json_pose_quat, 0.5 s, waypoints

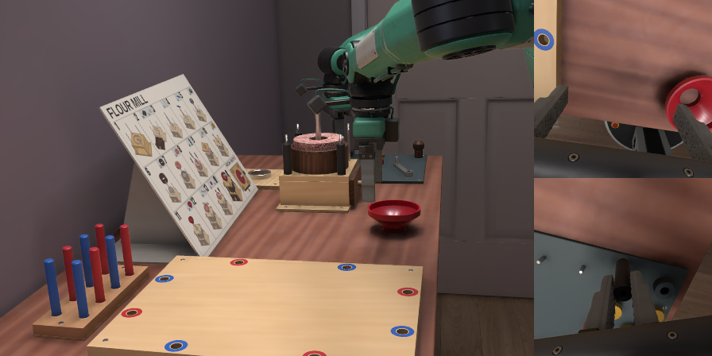R 577 -372 864, -1 0 -100, 41 -91 0, 16. L 428 248 925, 0 0 -100, -1 -100 0, 110. Base. Camera 317 1379 1253, 24 -93 -26, -97 -24 -6
{"right": {"position": [0.577, -0.372, 0.864], "rotation": [0.001, -0.977, -0.212, 0.004], "gripper": 0.016}, "left": {"position": [0.428, 0.248, 0.925], "rotation": [0.000, -1.000, 0.005, 0.002], "gripper": 0.110}, "base": [0.000, 0.000, 0.000]}

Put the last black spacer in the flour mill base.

{"right": {"position": [0.577, -0.372, 0.876], "rotation": [-0.002, -0.979, -0.204, 0.002], "gripper": 0.000}, "left": {"rotation": [0.001, -1.000, 0.002, 0.001]}}
